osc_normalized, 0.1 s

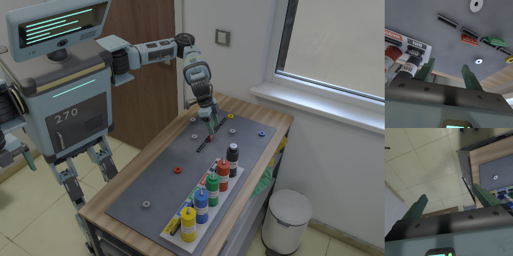R 375 -333 358, 9 1 -100, -17 99 0, 110. L 437 448 138, 30 14 -94, -43 90 0, 66. Base. Camera 1141 -373 1025, -55 54 -64, 70 72 0

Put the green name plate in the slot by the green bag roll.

[0.000, 0.000, 0.000, 0.000, 0.000, 0.000, -1.00, -0.095, 0.105, -0.042, 0.005, 0.003, 0.018, -0.20, 0.000, 0.000, 0.000]
